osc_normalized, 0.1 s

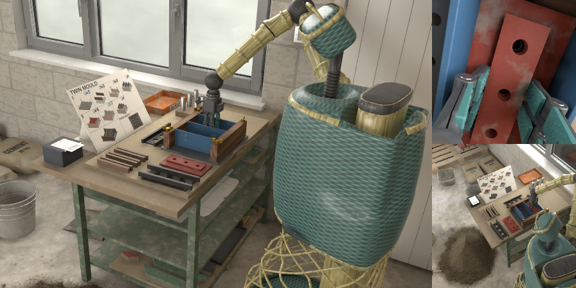R 671 -180 820, -1 0 -100, 20 -98 0, 45. Base. Camera -481 1338 1654, 54 -72 -43, -79 -61 5

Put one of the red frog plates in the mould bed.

[-0.002, -0.001, -0.040, 0.000, 0.000, 0.000, 0.36, 0.000, 0.000, 0.000]
